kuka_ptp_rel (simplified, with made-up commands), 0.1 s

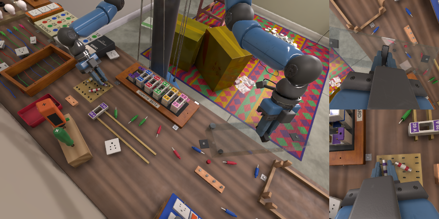R joints 18 6 87 37 -89 -85, 503 -212 885, 22 56 -80, 93 -38 0, 21. L joints 22 45 60 2 -86 -5, 710 457 1054, 32 9 -94, 27 -96 0, 18. Torso joints 782. Base. Camera 1002 107 1529, -53 1 -85, -16 98 11

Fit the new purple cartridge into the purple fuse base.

R: PTP_REL {A1 -0.03, A2 0.04, A3 -0.77, A4 0.02, A5 0.61, A6 -0.42}
R: GRIP(20.0)
L: GRIP(0.0)
